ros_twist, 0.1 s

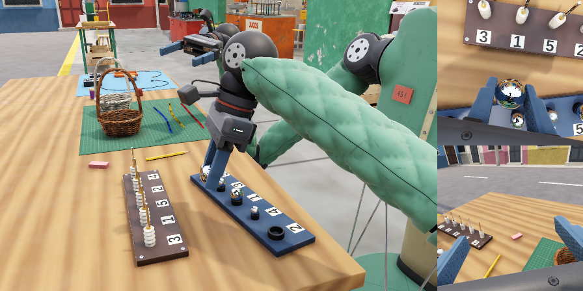R 674 -341 229, 89 43 -15, 45 -88 16, 110. L 781 96 87, 32 -7 -94, -22 -97 -1, 34. Camera 1005 621 373, -39 -84 -37, -91 42 -1

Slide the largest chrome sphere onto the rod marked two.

right_twist: {linear: {x: 0.000, y: -0.007, z: 0.003}, angular: {x: 0.00, y: 0.00, z: 0.00}}
right_gripper: {position: 0.110}
left_twist: {linear: {x: 0.136, y: -0.196, z: 0.054}, angular: {x: 0.02, y: 0.00, z: -0.31}}
left_gripper: {position: 0.000}
